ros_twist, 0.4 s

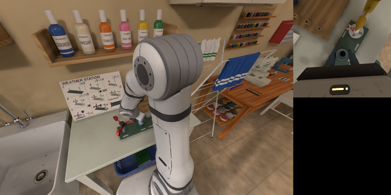R 442 -7 88, 29 -38 -88, -79 -61 1, 39. Base. Camera 3 119 660, 71 -27 -65, -36 -93 0

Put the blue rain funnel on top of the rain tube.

twist: {linear: {x: -0.005, y: 0.008, z: 0.016}, angular: {x: 0.00, y: 0.00, z: 0.00}}
gripper: {position: 0.046}
cmd_vel: {linear: {x: 0.000, y: 0.000}, angular: {z: 0.000}}
